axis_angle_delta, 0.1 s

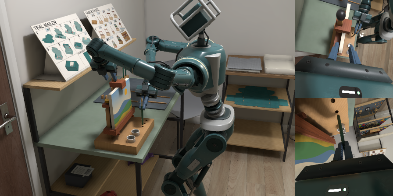R 288 202 157, 0 82 -57, -100 -1 0, 8. L 381 358 366, 1 -58 -82, -100 0 -1, 32. Base. Camera -198 1585 835, 29 -87 -39, -95 -30 -3

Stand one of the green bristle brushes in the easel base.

right position: 0.2 -0.1 -0.6; rotation: -0.94 -0.16 0.30 1.0; gripper: 0.0
left position: 0.0 0.0 0.0
base: 0.0 0.0 0.0
